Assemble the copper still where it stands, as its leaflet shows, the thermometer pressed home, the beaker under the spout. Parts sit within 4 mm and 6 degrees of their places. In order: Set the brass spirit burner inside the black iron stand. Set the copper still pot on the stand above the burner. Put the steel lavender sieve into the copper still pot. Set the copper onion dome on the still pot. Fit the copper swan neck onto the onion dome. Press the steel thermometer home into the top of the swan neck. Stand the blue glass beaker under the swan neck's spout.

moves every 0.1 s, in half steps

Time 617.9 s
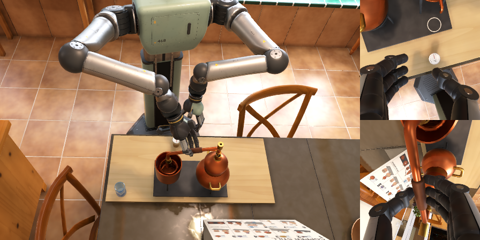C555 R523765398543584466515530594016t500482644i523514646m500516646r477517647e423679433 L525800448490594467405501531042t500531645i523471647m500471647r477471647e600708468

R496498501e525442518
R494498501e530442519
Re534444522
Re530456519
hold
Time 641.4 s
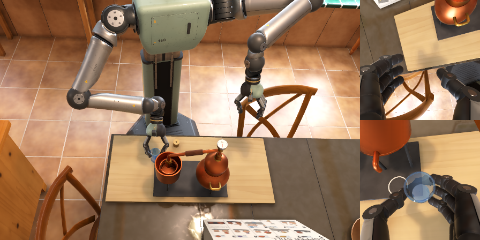C555 R488827427501570429400501500040t500472645i523525647m500529647r477521646e407756450 L587764446510594466406520528059t500539645i523463647m500463647r477463646e631672516

R579502526498494500500
R569500505498494500500
R547500498
R526498498500498498500 L497498503
R508498500
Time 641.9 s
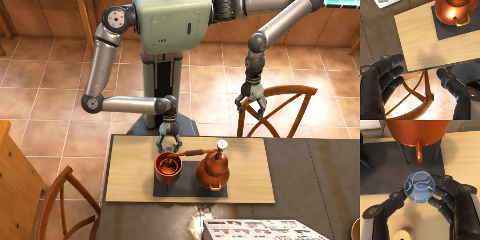C555 R502827428503570429400501497040t500472645i523525647m500529647r477521646e419764451 L587765446510594466406520528059t500539645i523463647m500463647r477463646e631672516

R500498500
hold
hold
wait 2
R496498501
hold
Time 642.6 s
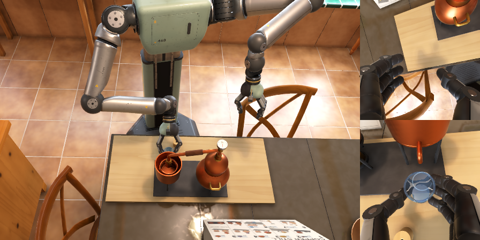C555 R502827427503570429400501497040t500472645i523525647m500529647r477521646e419763451 L587764446510594466406520528059t500539645i523463647m500463647r477463646e631672516

R498500500
hold
hold
R498500499502500501500
R497502495
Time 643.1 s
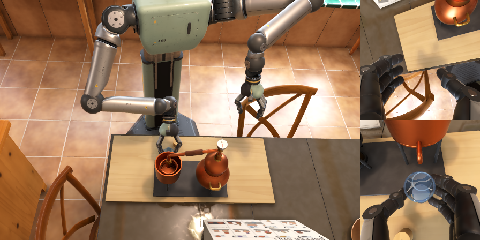C555 R501828427502571429400500497040t500472645i523525647m500529647r477521646e419764451 L587765446510594466406520528059t500539645i523463647m500463647r477463646e631672516

R496504484504500501500
R498506476507500502500
R497506472
R497504470
R498502476
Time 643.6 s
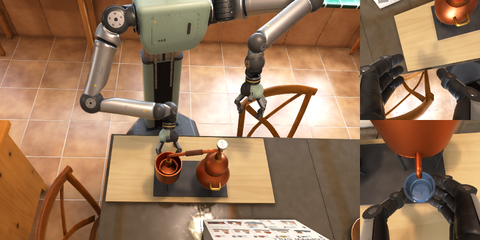C555 R501830420502573432400499497040t500472645i523525647m500529647r477521646e418764451 L587764446510594466406520528059t500539645i523463647m500463647r477463646e631672516

R498504484
R499502494502500500500
R500500498
hold
R499500502
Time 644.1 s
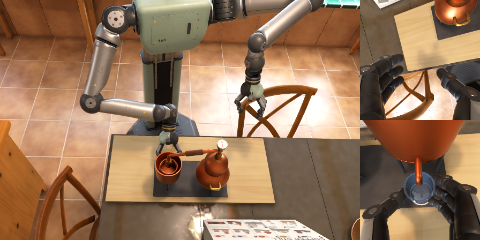C555 R501830418502573432400500497040t500472645i523525647m500529647r477521646e418763450 L587764446510594466406520528059t500539645i523463647m500463647r477463646e631672516

hold
hold
hold
hold
hold
hold
hold
hold
hold
hold
hold
hold
hold
hold
hold
hold
hold
hold
Rt500515496m500490497
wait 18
Rt500509498i500494499m500495499r500497500
Rt500501500i500499500m500499500r500499500
Rt500499500i500501500m500501500r500501500
hold
Rt500499500i500501500m500501500r500501500
Ri500501500m500501500r500502500
Rt500496500i500505500m500504500r500505500
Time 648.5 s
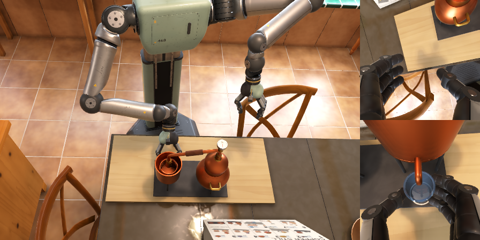C555 R501831418502574432400499497044t500469645i523527647m500531647r477523646e418763450 L587765446510594466406520528059t500539645i523463647m500463647r477463646e631672516

Rt500491500i500509500m500508500r500512500
Rt500489500i500511500m500511500r500515500
Rt500490500i500510500m500510500r500514500
Rt500494500m500505500
Rm500501500
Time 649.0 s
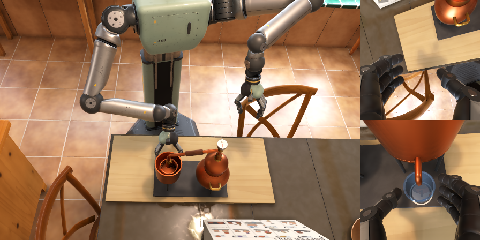C555 R501831418502574432400499497066t500458645i523539647m500542647r477539646e418763450 L587764446510594466406520528059t500539645i523463647m500463647r477463646e631672516

Rt500499500m500499500
hold
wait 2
Re516498492
Re528496487
R500498500e530496486
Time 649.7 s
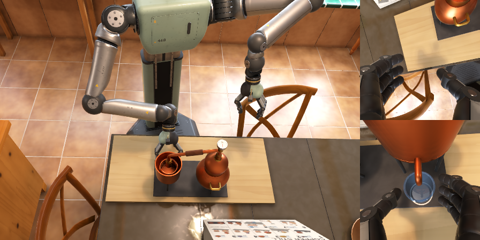C555 R501831418502573432400500497066t500458645i523540647m500541647r477541646e421762449 L587764446510594466406520528059t500539645i523463647m500463647r477463646e631672516

Re528498489
Re530496486
Re533492483
R500498500498500500500e536484479
Re537476474
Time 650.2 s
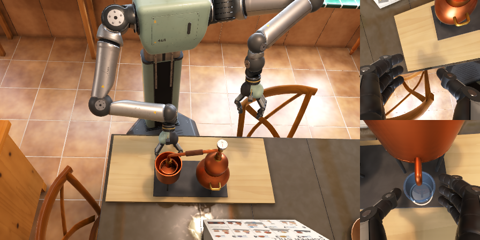C555 R501831418502573432400500496066t500458645i523540647m500541647r477541646e429759445 L587764446510594466406520528059t500539645i523463647m500463647r477463646e631672516

Re542470471
Re543460466
R496498501e545450464
R496498501e548442463
Re551438466
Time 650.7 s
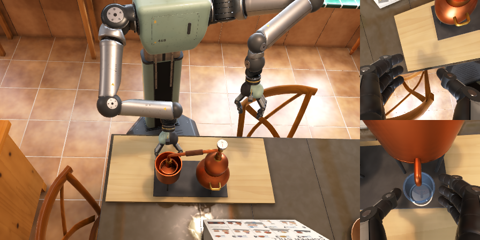C555 R501831418502573432400500497066t500458645i523540647m500541647r477541646e441748436 L587765446510594466406520528059t500539645i523463647m500463647r477463646e631672516

R502496508502500500500e564430469
R502490516e586416474
R493480522500500502500e597412484
R490470535e609412499
R485456537502502501500e592410504
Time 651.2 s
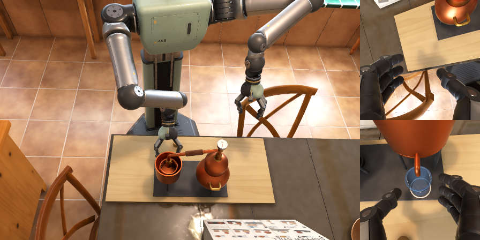C555 R501826424503573432400500496066t500458645i523540647m500541647r477541646e464726431 L587765446510594466406520528059t500539645i523463647m500463647r477463646e631672516

R475442525507502502500e536414495
R457436503513502503500e460416479
R441438478517502502500
R426446459518502499500
R415460449518500499500
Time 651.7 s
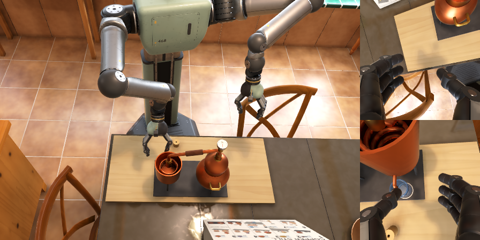C555 R486811419501581442400499497066t500458645i523540647m500541647r477541646e450704426 L587764446510594466406520528059t500539645i523463647m500463647r477463646e631672516

R412468444518500499500
R412472444518500499500e316468532
R411474440520500499500e313498551
R411476440518498499500e332528563
R409478441518498499500e370526564
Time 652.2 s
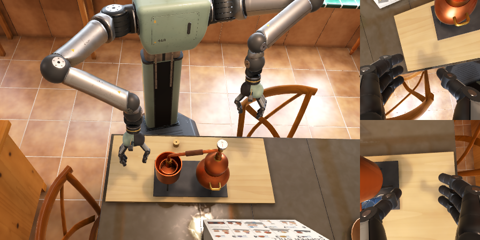C555 R462804403502590456400500496066t500458645i523540647m500541647r477541646e402699436 L587764446510594466406520528059t500539645i523463647m500463647r477463646e631672516

R409478441519500501500e411504555
R421478448515500500500
R440480459511500501500
R461488475508500500500
R483492490
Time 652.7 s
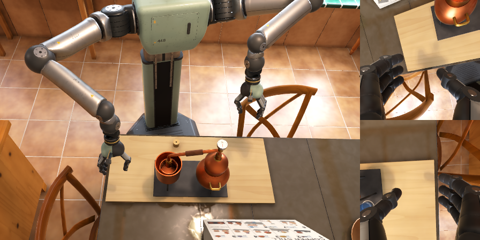C555 R446800392502594467400501496066t500458645i523541647m500541647r477541646e386699447 L587764446510594466406520528059t500539645i523463647m500463647r477463646e631672516

R496498499
hold
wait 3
R501498504
hold
hold
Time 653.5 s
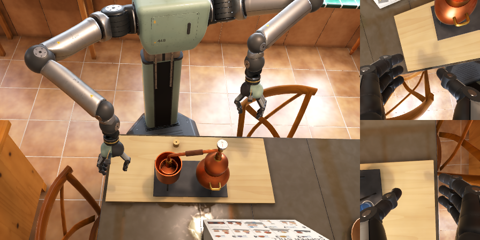C555 R446800392502594467400501496066t500458645i523540647m500541647r477541646e386699447 L587764446510594466406520528059t500539645i523463647m500463647r477463646e631672516

hold
R500498502
hold
hold
hold
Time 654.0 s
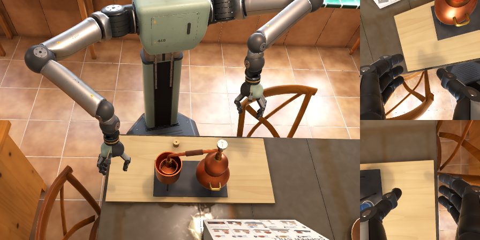C555 R446800392502594467400501496066t500458645i523540647m500541647r477541646e386699447 L587764446510594466406520528059t500539645i523463647m500463647r477463646e631672516

hold
hold
hold
hold
hold
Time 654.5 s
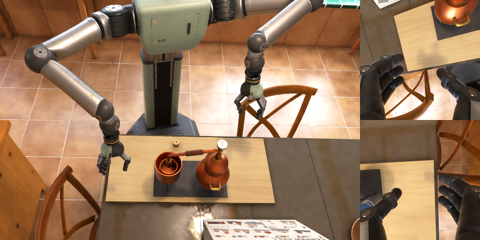C555 R446800392502594467400501496066t500458645i523540647m500541647r477541646e386699447 L587764446510594466406520528059t500539645i523463647m500463647r477463646e631672516

done
